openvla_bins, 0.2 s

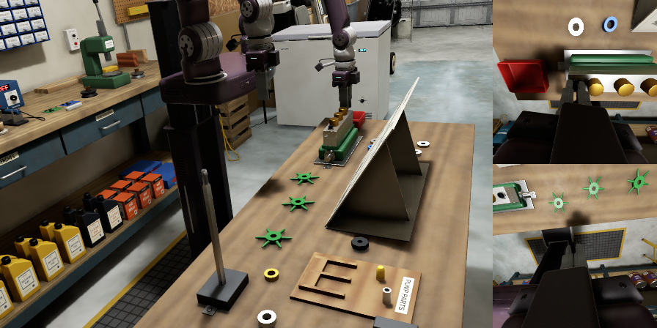R 49 -187 1165, 11 91 41, -38 42 -83, 5. L 339 -202 1480, 11 91 41, -60 39 -70, 11. Base. Camera 1385, -11 -91 -40

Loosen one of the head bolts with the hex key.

128 128 128 128 128 128 0 128 128 128 118 46 92 0 128 128 128
